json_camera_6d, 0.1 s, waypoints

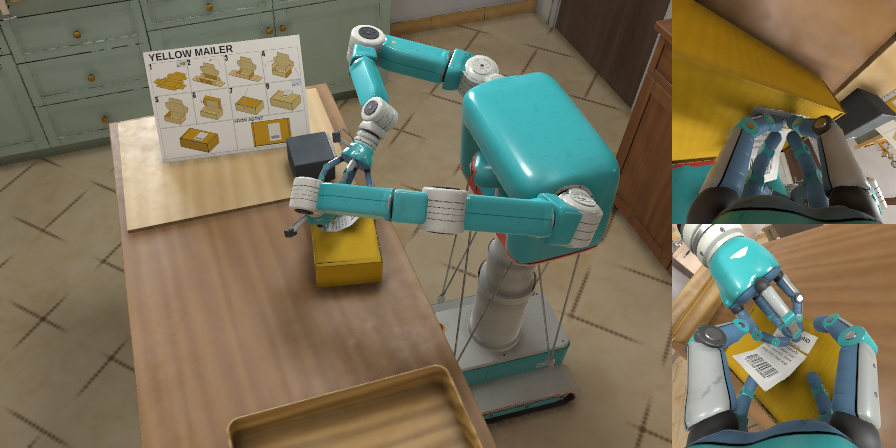R 11 -77 1697, -45 89 -9, 5 13 99, 86, tips 0 -49 123, 49 0 124, 0 50 123, -54 0 122. L -22 -20 1700, 19 19 96, -98 -1 19, 13, tips 0 13 123, 11 0 122, 0 -13 123, -13 0 123. Base. Camera 1329, -2 -68 -73
{"right": {"position": [0.011, -0.077, 1.697], "rotation": [-0.892, -0.440, 0.104, 0.052, 0.129, 0.990], "gripper": 0.086, "thumb": [0.000, -0.049, 0.123], "index": [0.049, 0.000, 0.124], "middle": [0.000, 0.050, 0.123], "ring": [-0.054, 0.000, 0.122]}, "left": {"position": [-0.022, -0.020, 1.700], "rotation": [-0.043, 0.982, -0.182, -0.981, -0.007, 0.193], "gripper": 0.013, "thumb": [0.000, 0.013, 0.123], "index": [0.011, 0.000, 0.122], "middle": [0.000, -0.013, 0.123], "ring": [-0.013, 0.000, 0.123]}, "base": [0.000, 0.000, 0.000]}

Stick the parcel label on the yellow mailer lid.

{"right": {"position": [0.008, -0.081, 1.693], "rotation": [-0.875, -0.483, 0.026, -0.019, 0.089, 0.996], "gripper": 0.086, "thumb": [0.000, -0.050, 0.123], "index": [0.050, 0.000, 0.124], "middle": [0.000, 0.050, 0.123], "ring": [-0.050, 0.000, 0.123]}, "left": {"position": [-0.022, -0.017, 1.703], "rotation": [-0.046, 0.983, -0.178, -0.981, -0.010, 0.194], "gripper": 0.014, "thumb": [0.000, 0.013, 0.123], "index": [0.026, 0.000, 0.127], "middle": [0.000, -0.014, 0.123], "ring": [-0.014, 0.000, 0.123]}, "base": [0.000, 0.000, -0.001]}
